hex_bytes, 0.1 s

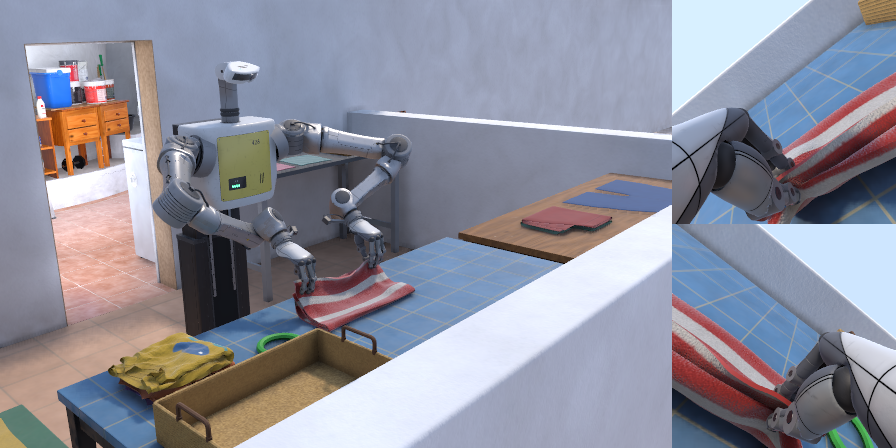R -102 727 1824, 14 98 -15, 69 -20 -69, 2, tips 16 37 136, 25 55 136, 10 56 136, -11 53 132. L 97 728 2024, 14 98 -14, -70 20 69, 0, tips 17 -39 135, 26 -55 136, 9 -56 137, -11 -52 131. Base. Camera 810, -1 28 96, 100 3 0

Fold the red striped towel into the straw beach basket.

7FA85D7AB800800800FFF8008008008008008008008008008008008007F579D7AB800800800FFF800800800800800800800800800800800800800800800
